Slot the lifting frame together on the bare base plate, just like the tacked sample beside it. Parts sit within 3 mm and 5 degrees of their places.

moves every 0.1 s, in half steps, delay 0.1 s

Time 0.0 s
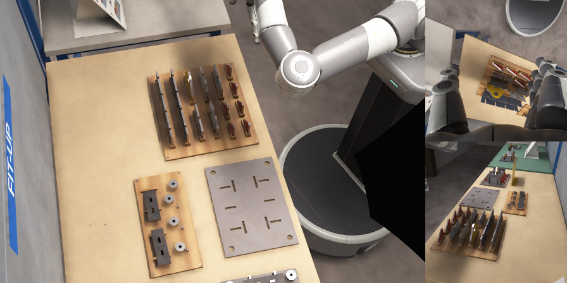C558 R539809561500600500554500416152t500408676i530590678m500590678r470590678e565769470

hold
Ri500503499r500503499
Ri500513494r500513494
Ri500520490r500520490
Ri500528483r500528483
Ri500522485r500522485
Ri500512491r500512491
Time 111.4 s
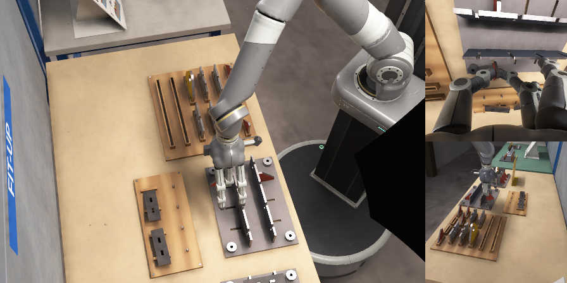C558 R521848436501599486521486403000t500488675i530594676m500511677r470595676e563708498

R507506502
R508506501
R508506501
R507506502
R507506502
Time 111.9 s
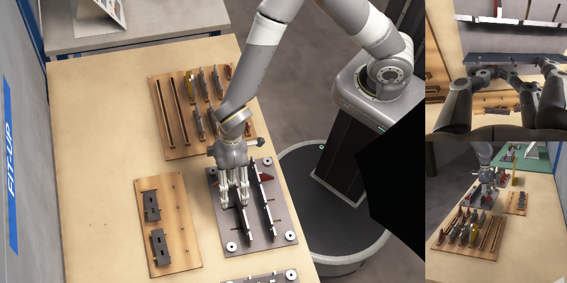C558 R523850436500599486521487403000t500488675i530594676m500511677r470595676e563707497

R508508501
R507508502500498500500
R504508502
R503508500
R502508499
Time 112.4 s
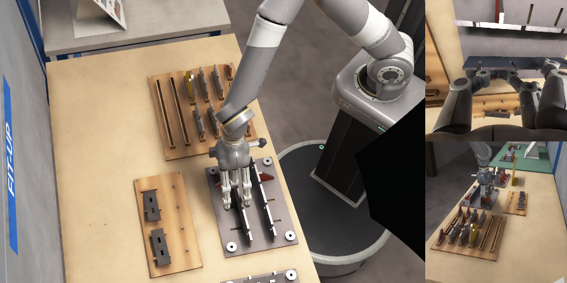C558 R524852437500599487522487403000t500488675i530594676m500511677r470595676e563708497

R500508500
R501510502
R501510502
R500510500
R500508500
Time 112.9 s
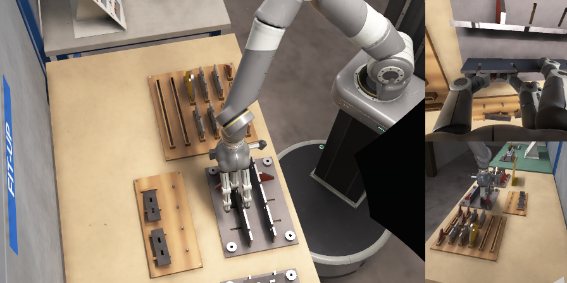C558 R525855437500599487522487403000t500488675i530594676m500511677r470595676e561709496

R500506500
hold
hold
Rt500512495m500481491
Rt500501500m500499500
R502500499t500498500m500501500
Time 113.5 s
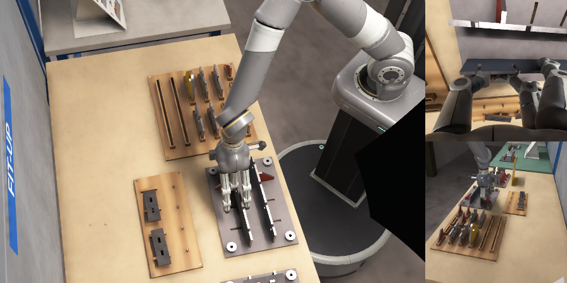C558 R524856437500599486522487403000t500488675i530594676m500511677r470595676e561710496

R502496499t500497500m500502500
R500486500t500496499m500502499
R500470500t500495500i500509496m500504500r500509496
R501450502500502500500t500494500i500519490m500504500r500517491e528474517
R502436506500504500500t500495501m500503501r500517490e538468521
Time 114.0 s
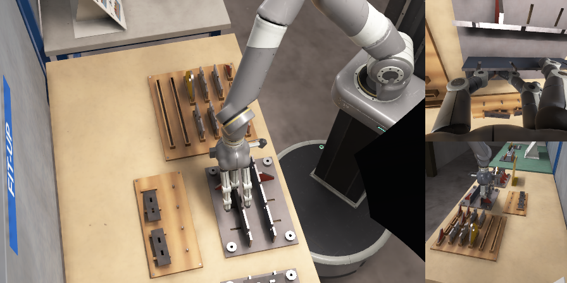C558 R525851437500599486522487403009t500483675i530599674m500516677r470599674e563708497

R506446518500516500500i500516489r500516489e542464519
R512462533502530499500i500513490r500514489e542464513
R515474546502542499500i500511492m500501500r500511492
R519482556500550497500r500507494
R521486559499554498500i500503498
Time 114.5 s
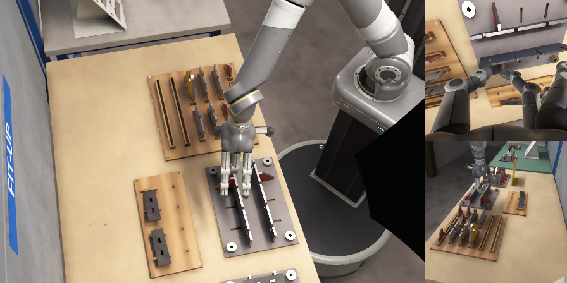C558 R527839445496599488496487401015t500480676i530623658m500518678r470623658e575698501

R521490562499554498500
R521492562500554497500r500505496
R519494563500556497500r500505496
R521496562502556499500
R520498560502554499500
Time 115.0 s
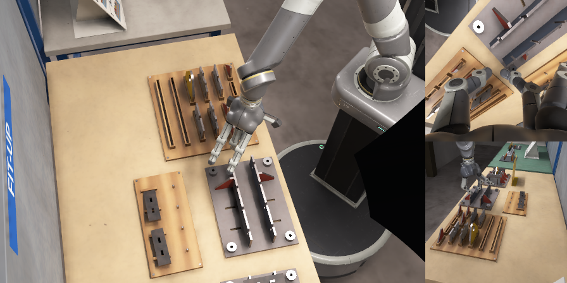C558 R533837462492599490445487417016t500479676i530624657m500519678r470623658e588690501

R520500560499554498500
R519502563499554498500
R520506560502554499500
R519510556502552499500
R516518548500544500500
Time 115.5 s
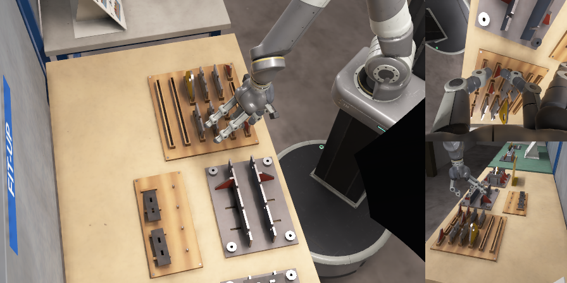C558 R538838479488599495411487457016t500479676i530624657m500519678r470625657e597686499

R513526540500534500500
R508544521502518499500
R503556508502506499500
R500550500
R500534500
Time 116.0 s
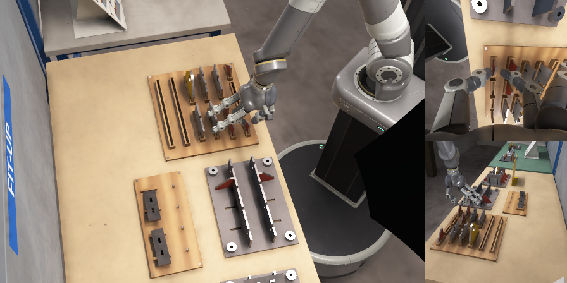C558 R541849486489599497403488477016t500479676i530624657m500519678r470625657e589689498

R500520500
R500512500
hold
hold
hold
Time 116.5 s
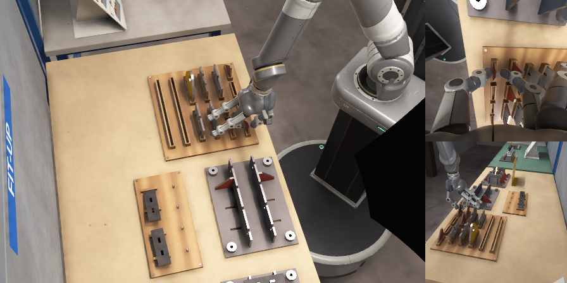C558 R541853486488599497403488477016t500479676i530624657m500519678r470625657e583692497

hold
R499502498t500504500m500496500
R500502497500502500500m500495500
Rt500505500
Rt500505500m500495500
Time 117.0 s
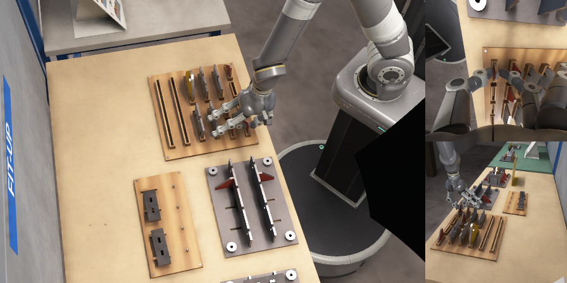C558 R541853486488599498403488478010t500482676i530624657m500515678r470625657e583692496

Rt500505500m500495500
Rt500505500m500495500
Rt500503499m500494498
R501498502t500512494i500497502m500480490r500497503
R501490502t500520489i500493506m500467481r500493506
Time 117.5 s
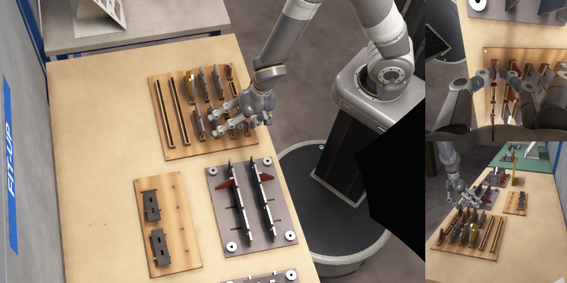C558 R541853486488599498403488478002t500486676i530624658m500512679r470625657e583692496

R500478500t500523487i500493506m500464478r500492506
R499456496500498500500t500523488i500492506m500464478r500492506
R497440490500494500500i500492506r500492506
R496440468500482500500i500492506r500492505
R491448444500472500500i500492505r500492505
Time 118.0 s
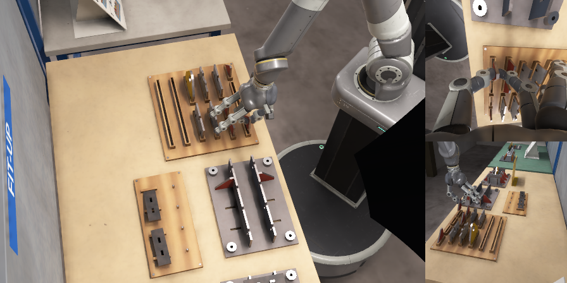C558 R541842484488599497404488474000t500488675i530613667m500510677r470613666e592687498

R488458427500464500500i500493505r500492505e523492498
R486466418500458500500i500496502r500492505
R486472418500454500500i500496502r500492505
R488478414500454500500i500501499r500493504
R487484412500454500500
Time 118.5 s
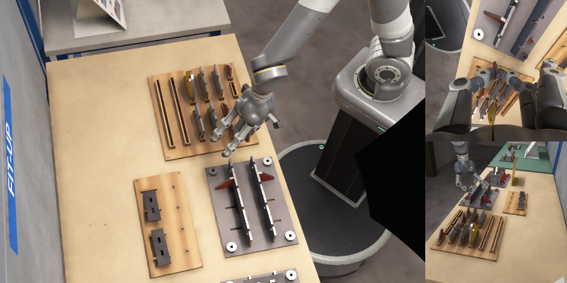C558 R537832463489599494421488440000t500488675i530601675m500510677r470601674e598685496

R485486414498454501500
R485488414497454500500
R485490414498456501500
R485494414498456501500
R487496412500454500500
